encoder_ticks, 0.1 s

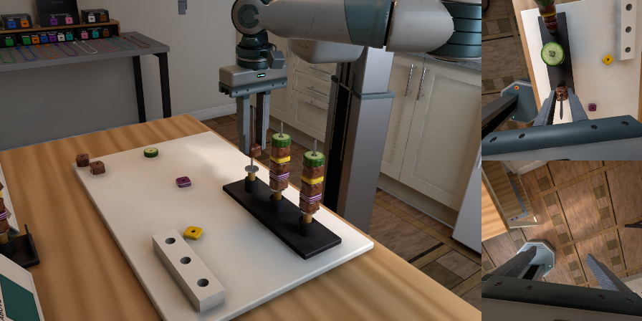R joints -19 128 24 123 -58 72 -130, 450 -368 294, 0 0 -100, -14 -99 0, 128. L joints 93 91 -92 123 -89 91 -38, 397 521 135, -1 0 -100, 94 35 -1, 30. Torso joints 723. Base. Camera 591 1272 496, -20 -87 -46, -98 21 1
1835,3508,2325,3444,1386,2869,568,128,3108,3088,1003,3447,1033,3087,1618,30,723,0,0,2048

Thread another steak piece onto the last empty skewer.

1835,3508,2325,3444,1386,2869,568,128,3074,3089,980,3449,1001,3036,1619,28,723,0,0,2048
